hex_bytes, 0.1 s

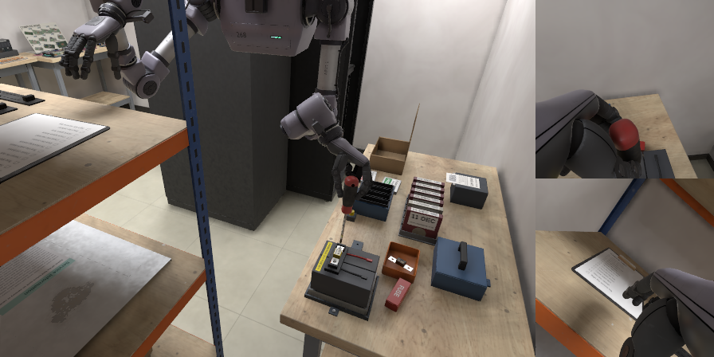R -408 212 833, -12 97 -23, -33 -26 -91, 96, tips 15 -12 123, 26 105 124, 5 106 125, -16 106 122, -40 102 103. L 203 463 690, -10 89 -45, -98 -1 19, 24, tips 16 -27 124, 22 -67 125, 5 -66 125, -12 -43 56, -28 -41 51. Base. Camera 755, 0 52 85, 100 0 0

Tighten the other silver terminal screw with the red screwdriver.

8008008008008008000008008008008008008008008008008008008008008008007F880E7FE8DA806666E76800800800800800800800800800800800800800800800800800800
